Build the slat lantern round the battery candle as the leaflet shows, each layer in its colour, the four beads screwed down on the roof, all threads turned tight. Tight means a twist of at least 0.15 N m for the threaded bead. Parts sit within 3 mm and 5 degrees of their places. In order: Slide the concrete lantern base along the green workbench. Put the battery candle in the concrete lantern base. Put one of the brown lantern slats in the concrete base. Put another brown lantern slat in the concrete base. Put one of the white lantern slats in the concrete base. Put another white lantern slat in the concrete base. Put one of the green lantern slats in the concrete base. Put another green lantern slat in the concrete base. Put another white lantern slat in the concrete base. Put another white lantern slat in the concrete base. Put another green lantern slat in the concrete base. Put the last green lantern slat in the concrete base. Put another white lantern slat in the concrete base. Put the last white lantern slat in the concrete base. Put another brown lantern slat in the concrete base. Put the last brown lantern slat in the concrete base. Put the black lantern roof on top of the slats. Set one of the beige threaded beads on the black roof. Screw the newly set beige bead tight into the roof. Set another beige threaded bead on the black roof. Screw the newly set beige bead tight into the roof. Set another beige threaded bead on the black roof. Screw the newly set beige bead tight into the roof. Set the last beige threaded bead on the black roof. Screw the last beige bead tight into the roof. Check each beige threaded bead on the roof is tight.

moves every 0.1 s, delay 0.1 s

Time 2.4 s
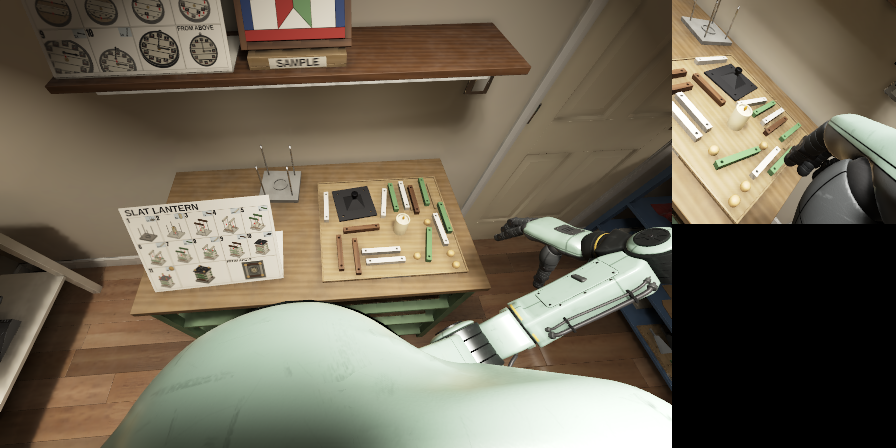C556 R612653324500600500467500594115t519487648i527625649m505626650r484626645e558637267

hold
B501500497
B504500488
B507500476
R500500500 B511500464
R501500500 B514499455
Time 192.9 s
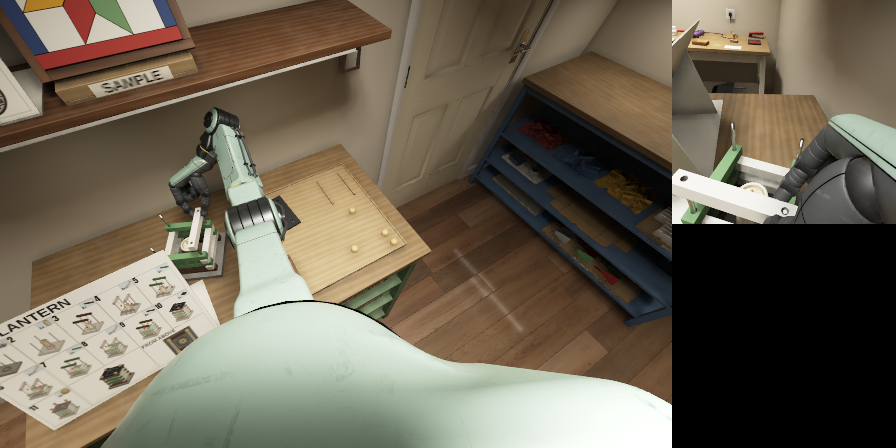C556 R398662366506589454400503493004t521540648i522571651m508554576r486552568e460613321

R501527500503500502500
R501525499
R500516500
R500508500
R500502500
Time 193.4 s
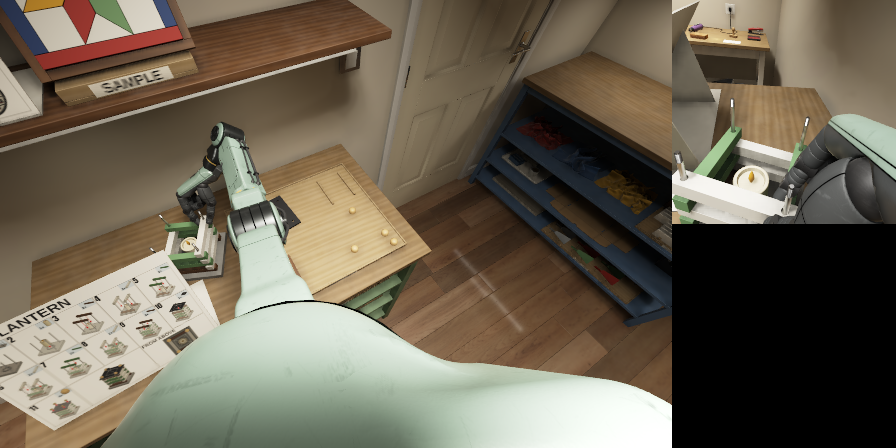C556 R398673366504590456400501493004t521540649i522571651m508554576r486552568e460614320

hold
hold
Rt501508498i501492498
Rt499500500i499500500
Rt500499500i500501500
hold
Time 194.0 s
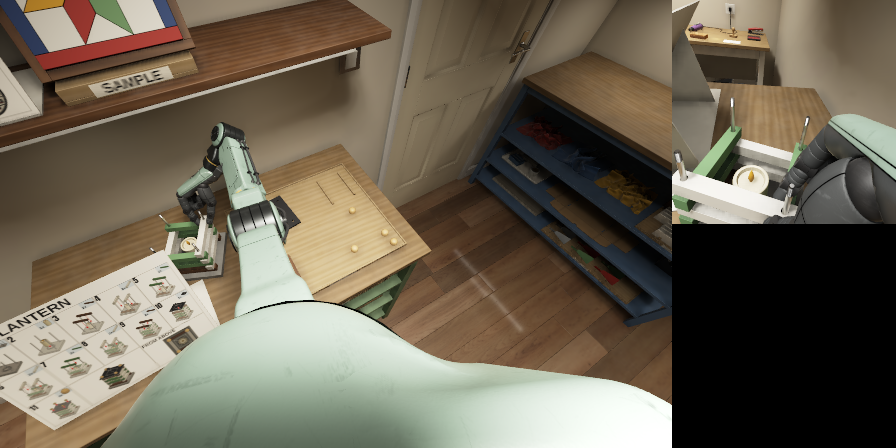C556 R398673366504590456400501493005t521539649i522572651m508554576r486552568e460614320

Rt500499500i500501500
hold
Rt500496500i499505500m500500501r500500501
Rt500495500i499507499m500501504r500498505
Rt500497500i499506499m500498508r500497508
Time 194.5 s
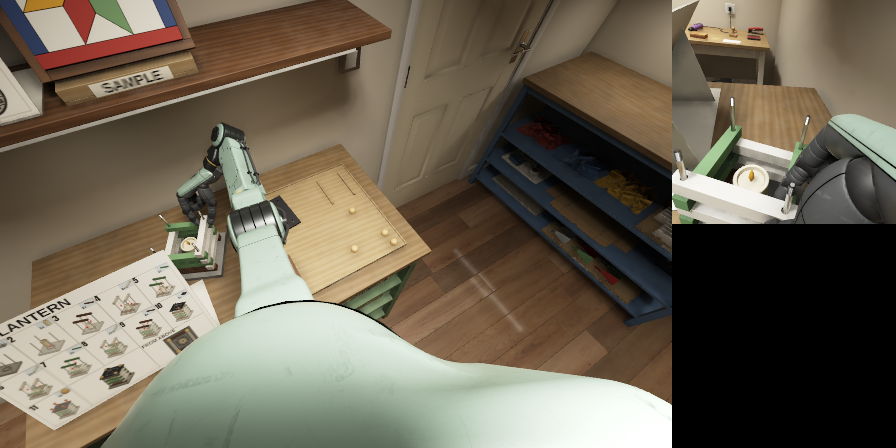C556 R398673366504590456400501493013t520535649i521577651m508555578r487551569e460615320

Rt499500500i499502500m500496507r500497508
R500491500i499499500m499499507r500499506
R500477501i500498500m499500506r500500504
R500465501m500500503
R501458500500499500500m500500502
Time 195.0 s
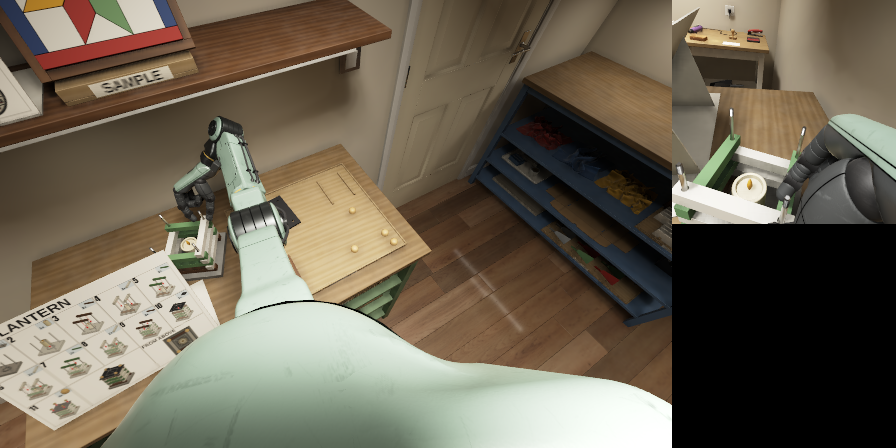C556 R398664366504590456400501493012t520534649i521579650m508552588r487548579e461615319

R505465501503497500500
R511483503509493501500
R517500503513491502500
R519509504514490503500
R519513504514489503500
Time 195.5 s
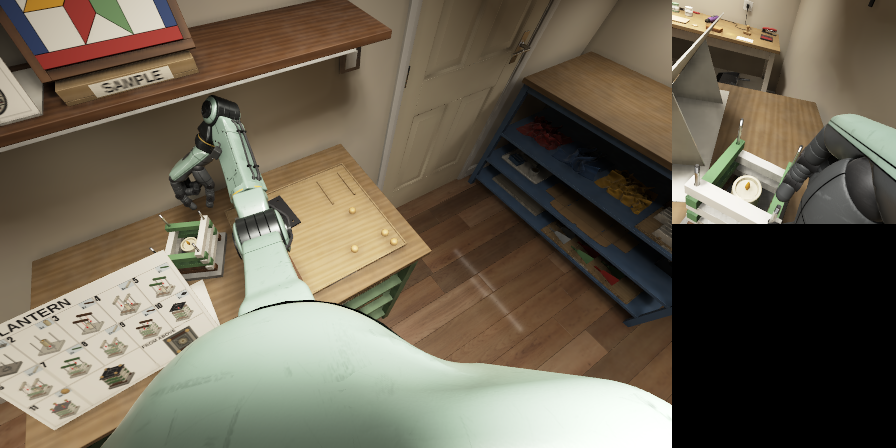C556 R405657369505597475402500480012t520534649i521579650m508552589r487548579e464620317

R520515504515489503500
R520521504514490504500
R519531504513490505500
R518540504513490505500
R518547503513491505500
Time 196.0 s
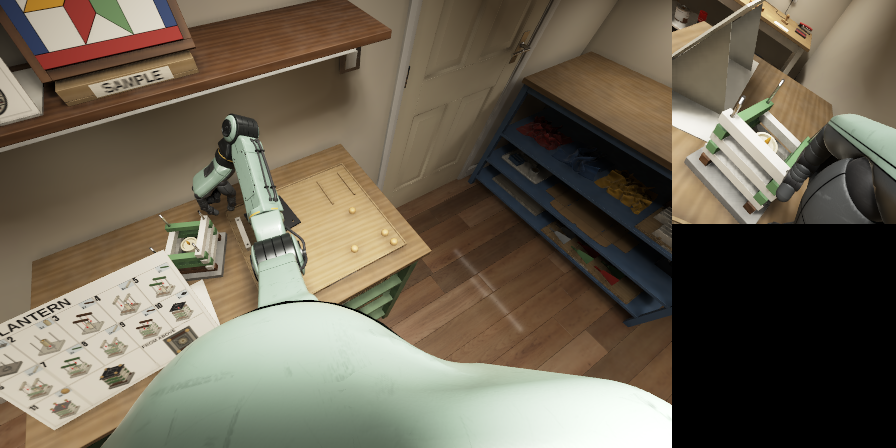C556 R415669372500600500407499463012t520534649i521579650m508552589r487548579e469630311

R515546503510493504500
R509541501506496502500
R504529501503498501500
R501513500
hold
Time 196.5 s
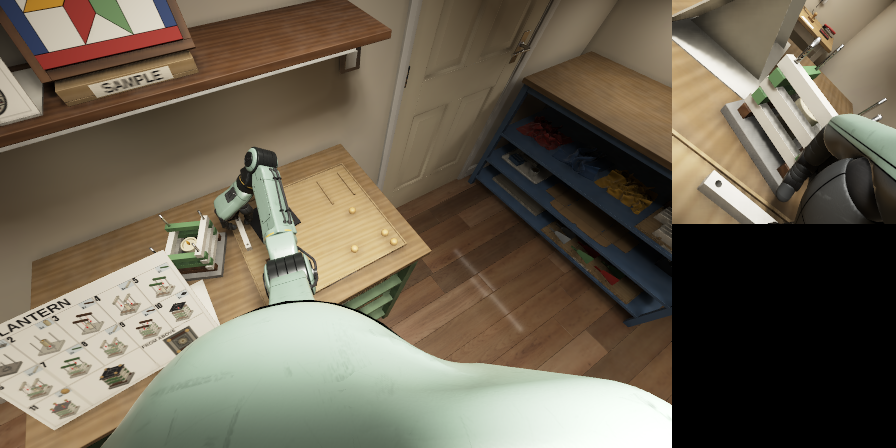C556 R420690373493599512411500454012t520534649i521579650m508552589r487548579e475638304

R500499500
hold
R499505500
R498515499
R498520499
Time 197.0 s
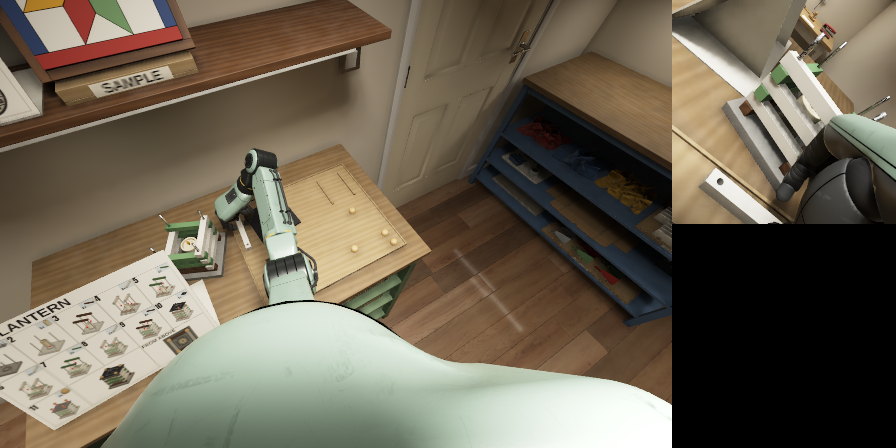C556 R419692374494599513411500454012t520534649i521579650m508552589r487548579e475638304

R499520499
R500515499
R500507500
hold
hold
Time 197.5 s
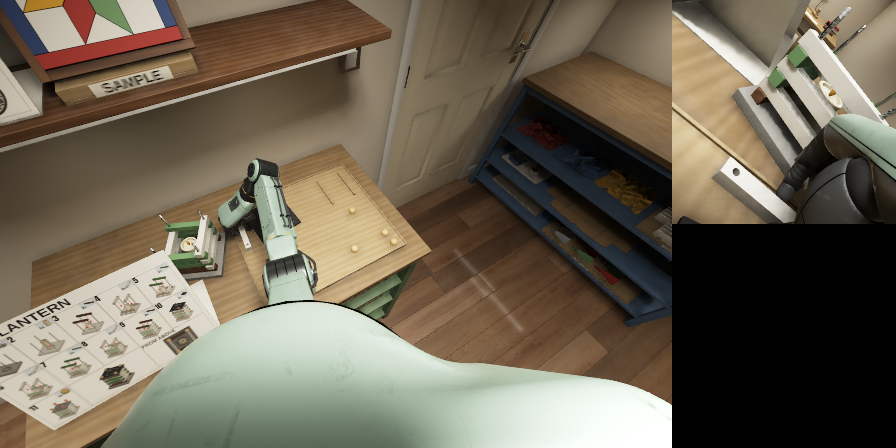C556 R419699373494599512411500454012t520534649i521579650m508552589r487548579e475638303

hold
Rt500504500i500496500
Rt500505500i500495500
Rt500505500i500495500
Rt500505500i501494500
Rt500501500i500499500
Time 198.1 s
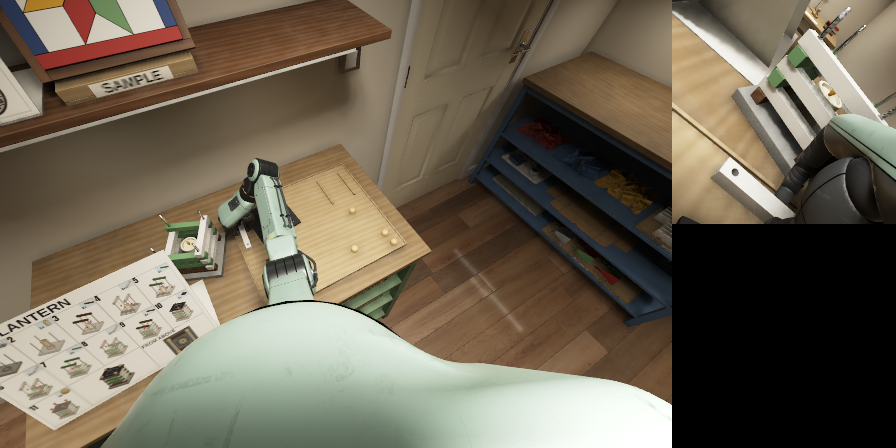C556 R419699373494599512411500454005t520539649i521574651m508552589r487548579e475638303

Rt500506498i501493498m500500499r500500499
Rt501512496i502487496m500500496r500500497
Rt502517494i503484494r500500496
Rm500500496r500500496
Rt501517495i502483494m500500496r500500497
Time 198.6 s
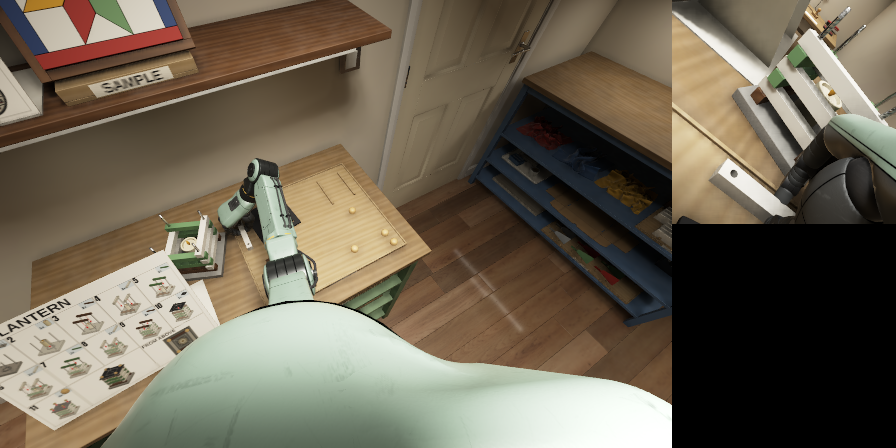C556 R419699373494599512411500454002t520541648i522572650m508552585r487548576e475638303

Rm500500496r500500497
Rt502516495m500500496r500501497
hold
R500498500m500500496r500501497
R500492500e500492500
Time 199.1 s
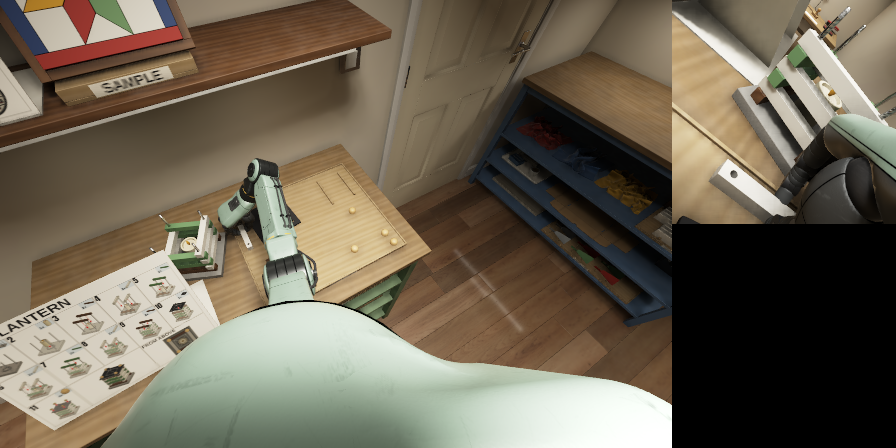C556 R419699373494599512411500454003t519541648i521572650m508553579r487550571e475638303

R500484500m500501497r500501497e500483500
R500478500e500479500
R500474499e500480500
R500476499m500501499r500501499e500480500
R500480500e500479500
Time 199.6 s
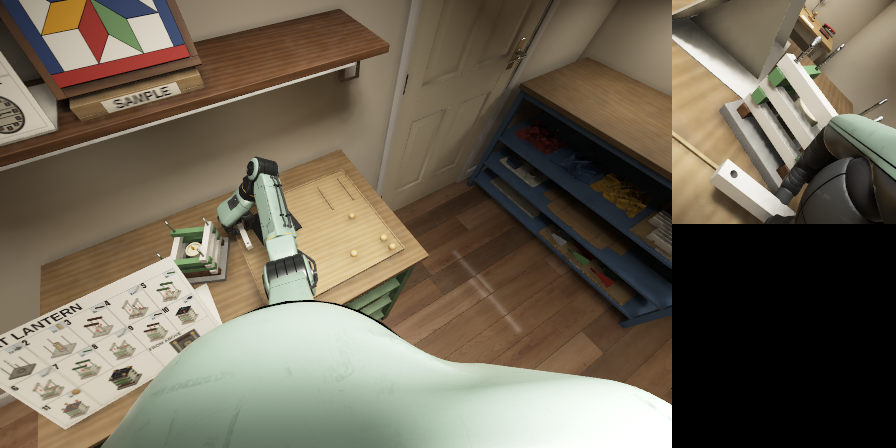C556 R419697373494599513411500454003t519541648i521572650m508554576r486551568e475638303

R500480500e500479500
R500479500e500479500
R500480500e500479500
R500484500e500479500
R500490500e500484500
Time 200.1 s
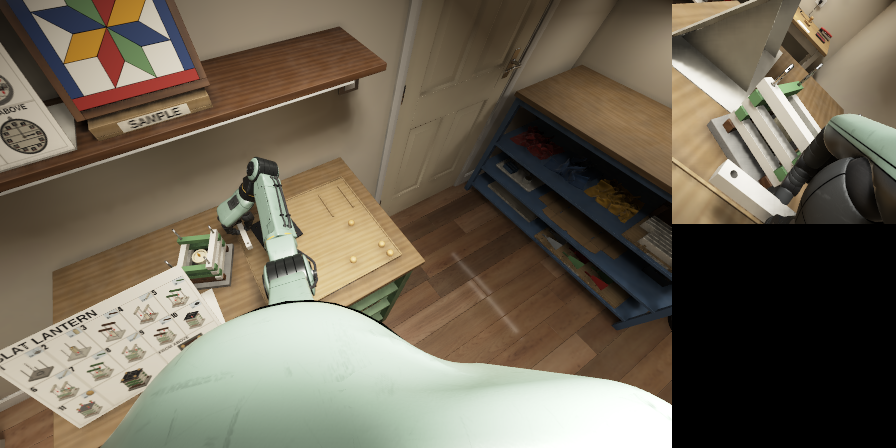C556 R419698373494599513411500454003t519541648i521572650m508554576r486551567e475640303

hold
hold
hold
hold
hold
R495487491500502500500
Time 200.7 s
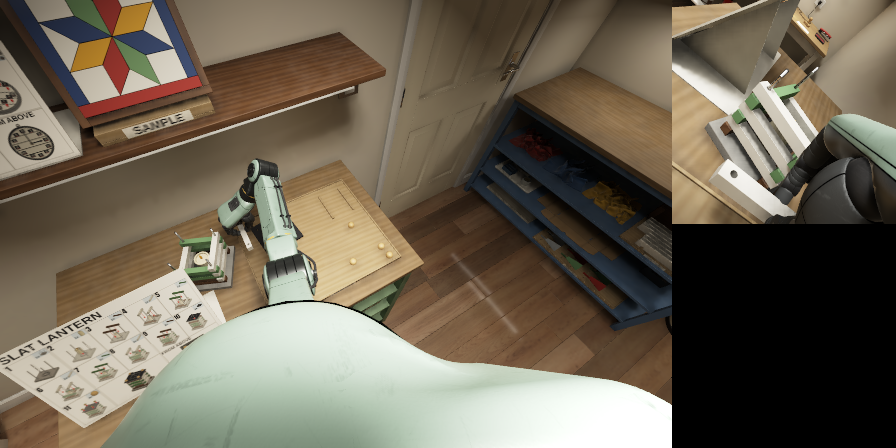C556 R419700373494599512411500454003t519541648i521572650m508554576r486551567e475638303

R488474483500503500500
R484467477500504500500
R482464475500505500500
R481463474500506500500
R478466474499506500500
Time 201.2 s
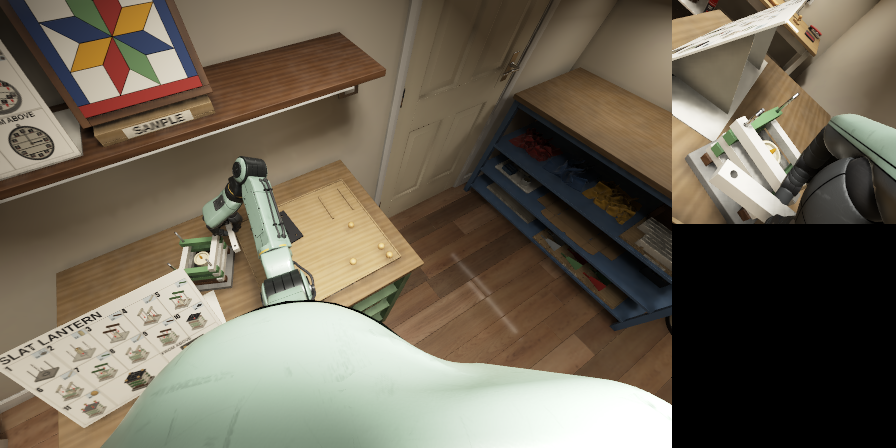C556 R412684363495599514408500461003t519541648i521572650m508554576r486551567e473645293

R471475475499508500500t504517495
R463485477499510500500
R456493481499510500500
R453498487499510500500
R452499495500510500500
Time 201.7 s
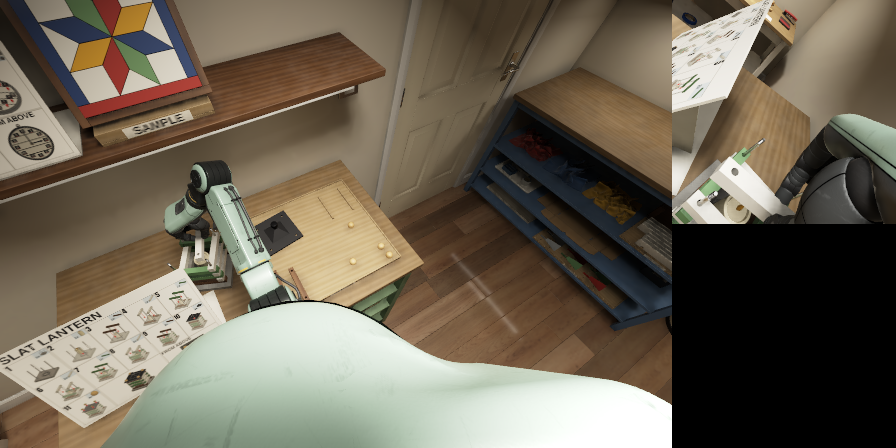C556 R392674351498599513402501478003t521541649i521572650m508554576r486551567e464646287

R454501501501509501500
R464507503501507501500
R477513502500505501500
R490510501
hold
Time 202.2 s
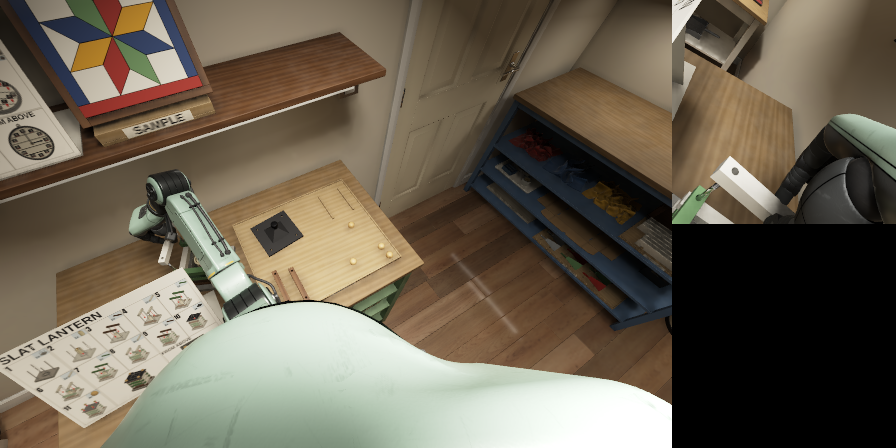C556 R373678350500599513400501492003t521541649i521572650m508554576r486551567e456643287

hold
hold
hold
Rt502516495
R500501500501498500500
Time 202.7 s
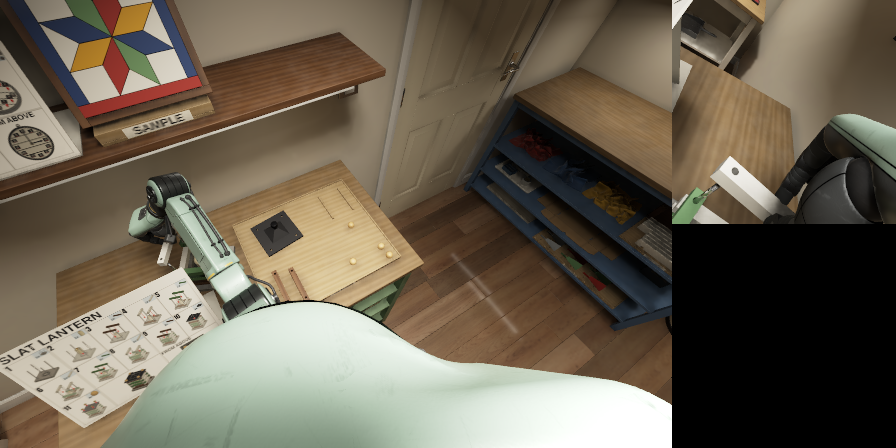C556 R373678351499599514400500492003t521541649i521572650m508554576r486551567e457643287

R500502500502495500500
R500502500502495500500
R500502500502497500500
hold
R500502499
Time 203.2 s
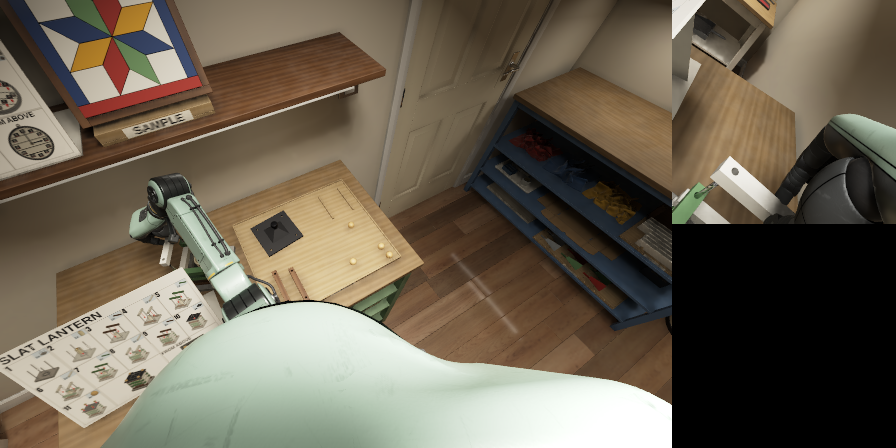C556 R373679351498599517401500485003t521541649i521572650m508554576r486551567e457643287

R500503500
R500504500
R500506500
R500508500498500499500
R500506501
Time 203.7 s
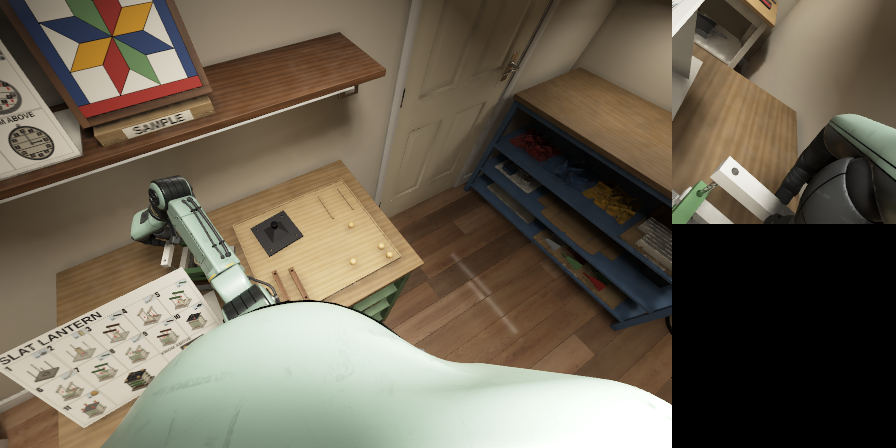C556 R373681351498599516401501485003t521541649i521572650m508554576r486551567e457643287

R500502501499500500500
hold
hold
R501499500499500500500
R501500500497500500500
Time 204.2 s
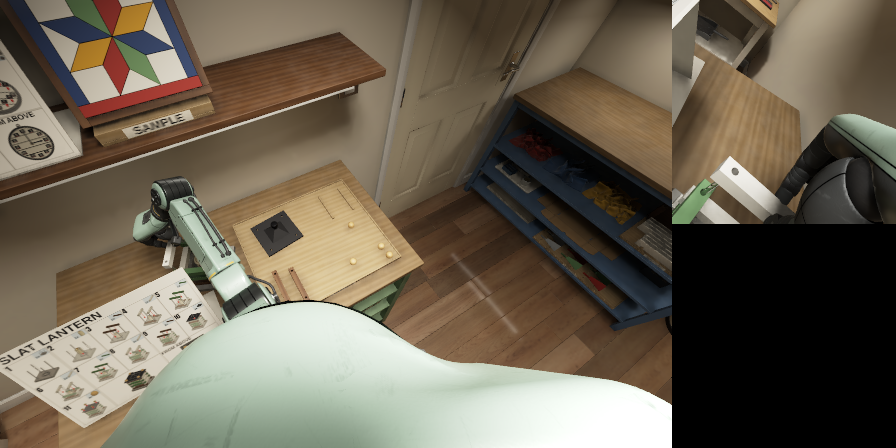C556 R373682351499599514401501485003t521541649i521572650m508554576r486551567e456642287

R500505501
R500510501
R500507500
Rt501516495
hold
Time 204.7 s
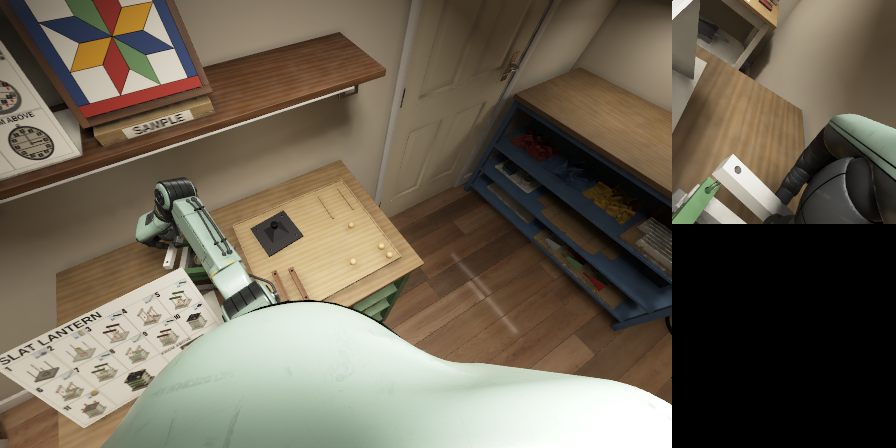C556 R373685351499599512401500485003t521541649i521572650m508554576r486551567e456642288

hold
R500515499501500500500
R500528499502500500500
R501526499502500500500
R501517500
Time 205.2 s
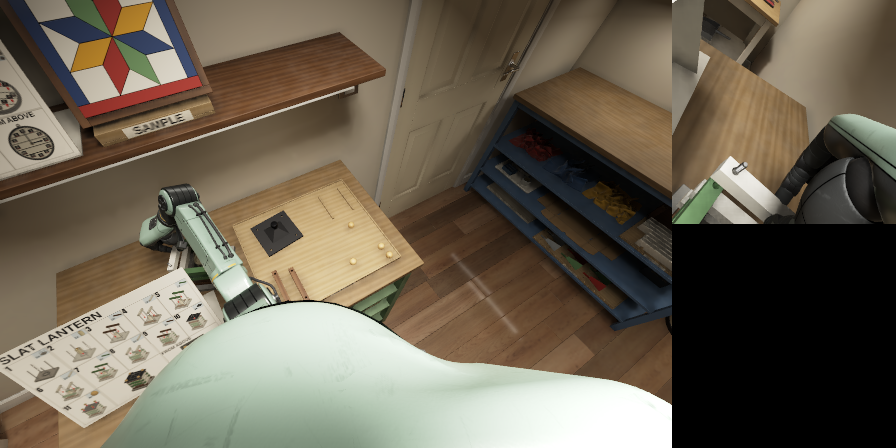C556 R373693351499599513401501485003t520541649i521572650m508554576r486551567e457644286

R500509500
R500502500
hold
hold
Rt501512496i502487496
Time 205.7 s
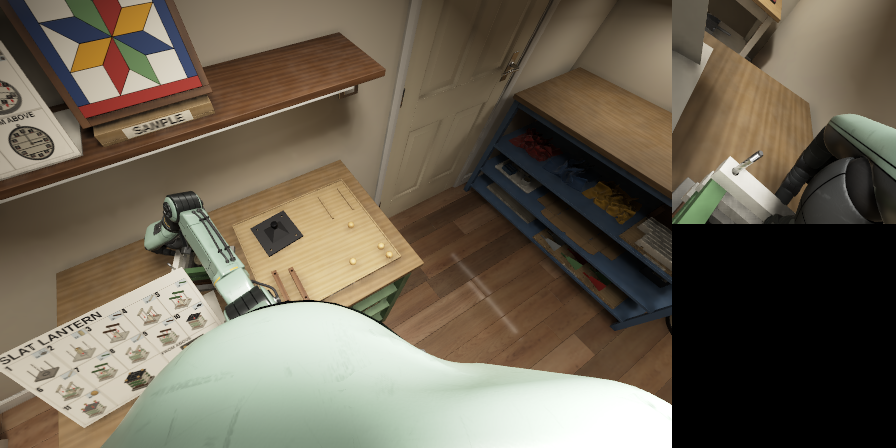C556 R373696351499599514401501485003t520541649i521572650m508554575r486551567e457644286

Rt500504499i501496499
Rt500499500i500501500
hold
Ri500501500
Rt500499500
Rt500497500i499503500
Rt500495500i499505500m500498503r500499504
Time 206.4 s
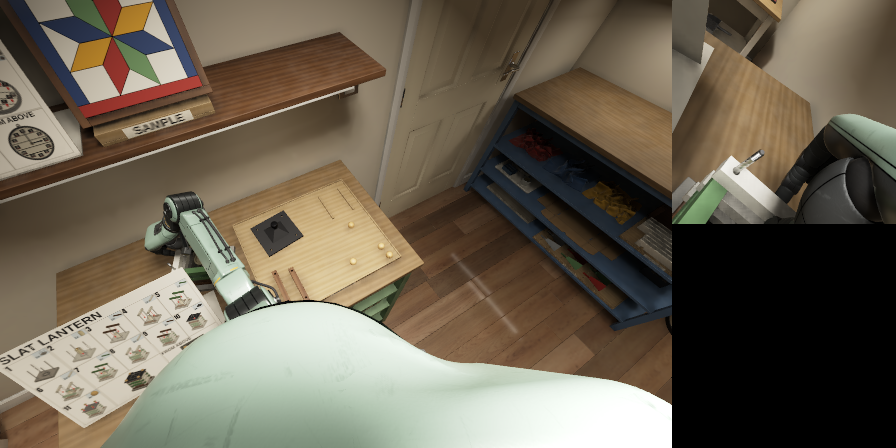C556 R373696351499599514401501485007t520538649i521575650m508554575r486551567e458644286

Rm500499505r500499506
Ri500501500m500499509r500499506
R500497500m500501506r500499506
R500485500m500500503r500499506
R500471500m500500503r500499505
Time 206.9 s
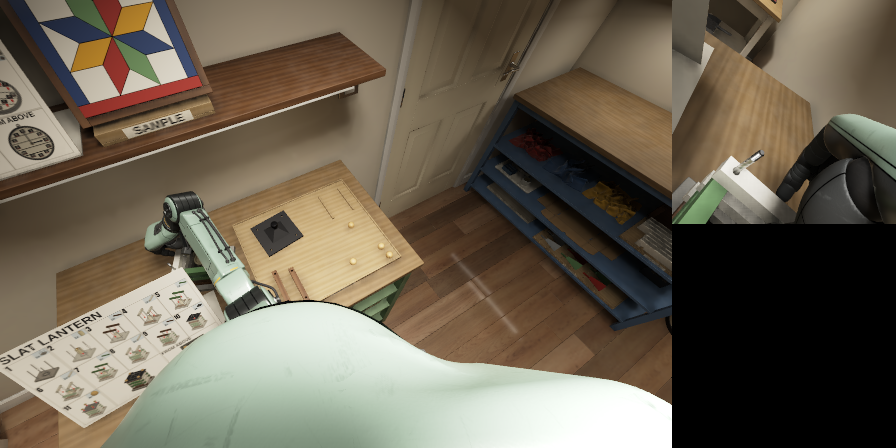C556 R373695350499599514401501485013t520534649i521578650m508553584r487549576e458644286

R501461501
R505459502m500500503
R521475510498499499500m500500503
R537495518496497499500
R546507518494496499500
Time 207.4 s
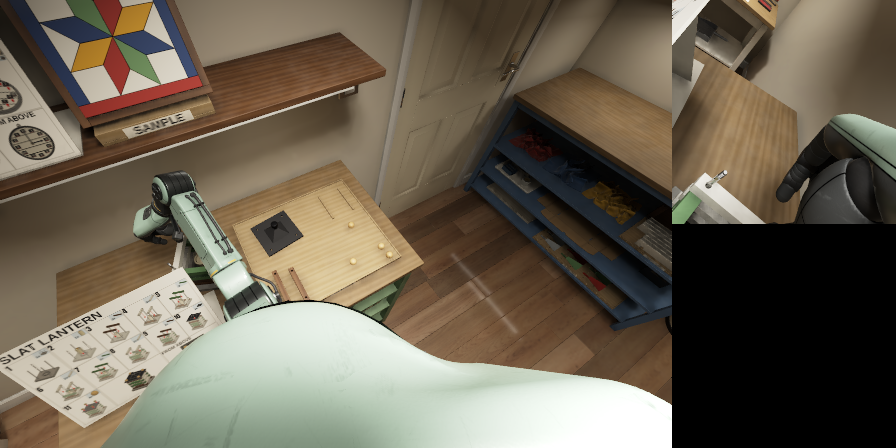C556 R380678354499599513401501484013t520534649i521578650m508553588r487549579e460642291

R549512513492495498500
R549513504490494498500
R548512496489493497500
R547514492489492496500
R546518491488492496500
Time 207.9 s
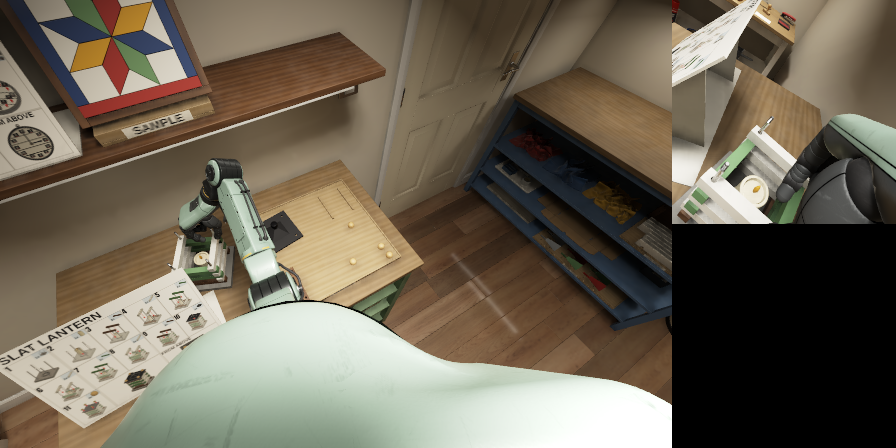C556 R404684356501600499403500474013t520534649i521578650m508553589r487549579e469643294

R545522490488492495500
R544525489489492495500
R542528489490493495500
R540529488490493495500
R539530488491493495500
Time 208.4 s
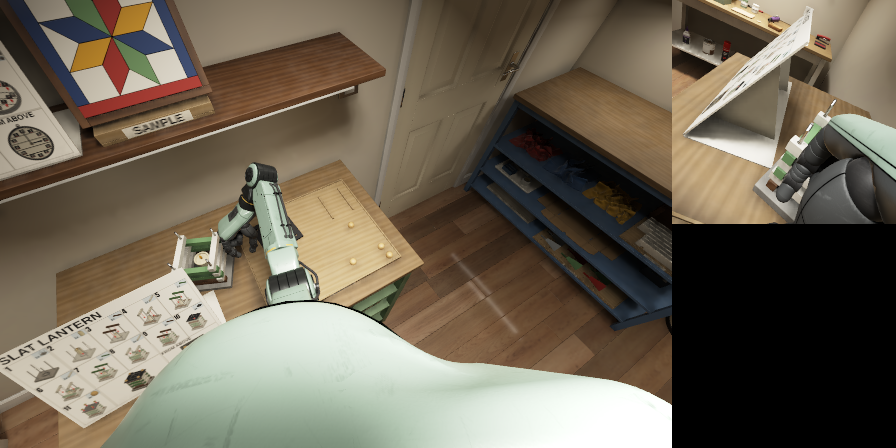C556 R431698349511597477409500459013t520534649i521578650m508553589r487549580e477643298

R537530490492494496500
R526531493494496497500
R514529496497497498500
R505518498
R501505500500500499500
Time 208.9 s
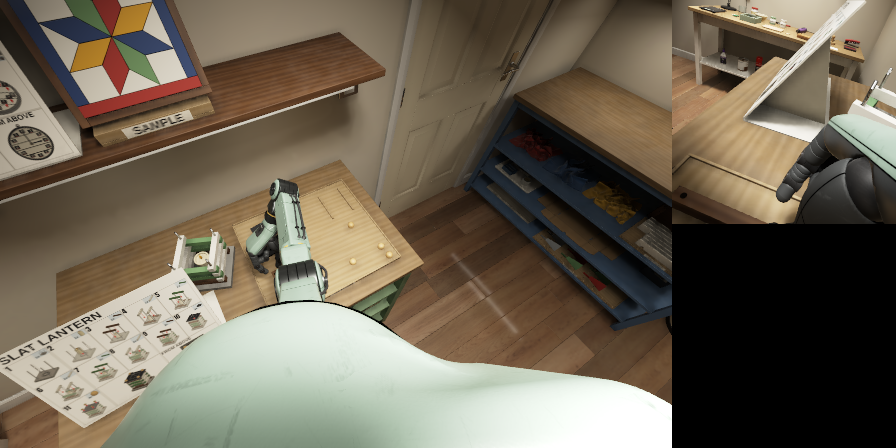C556 R446714345518593467413499451013t520534649i521578650m508553589r487549580e480640302

hold
R500500500
hold
R500501500
R499509500
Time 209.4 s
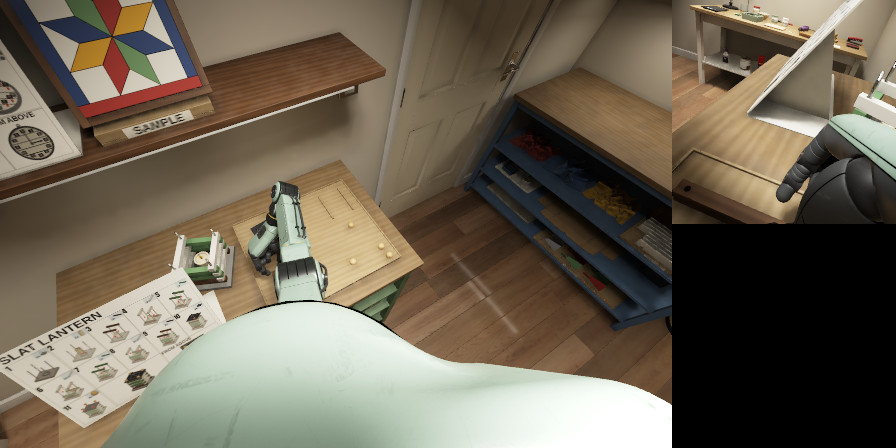C556 R446715345518593467413500451013t520534649i521578650m508553589r487549580e480640302

R498518500500499500500
R498521500
R499519501
R500511500
R500503500
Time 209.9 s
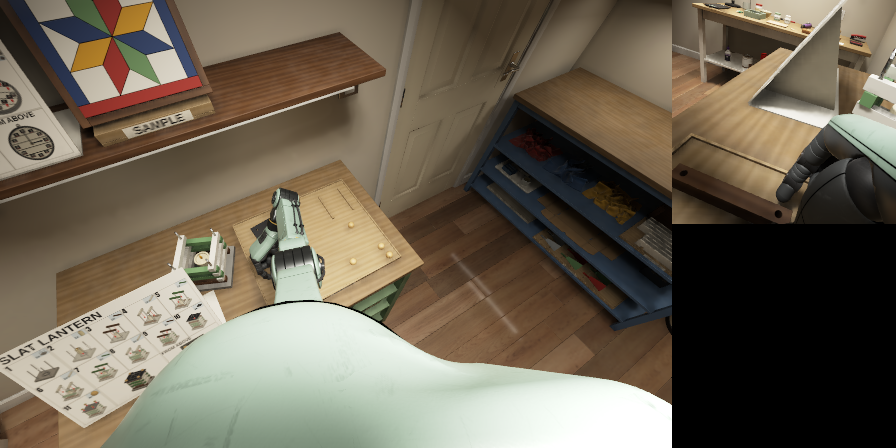C556 R446723345519592467413500450013t520534649i521578650m508553589r487549580e478635308

hold
hold
Rt499504500i500496500
Rt500505500i501494500
Rt500505500i501494500
